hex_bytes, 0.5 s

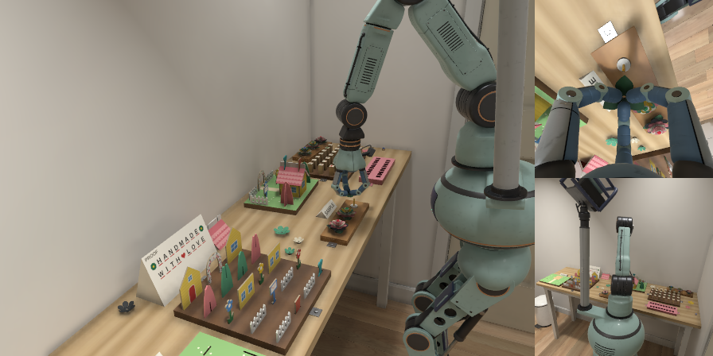R 218 548 1127, -1 100 0, 7 0 -100, 9, tips 0 -12 133, 10 7 133, -11 7 133. Base. Camera 616, -2 39 92, 100 5 0

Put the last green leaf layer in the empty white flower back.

8AC79783B800800800FFF800800800800800800800800800800800800
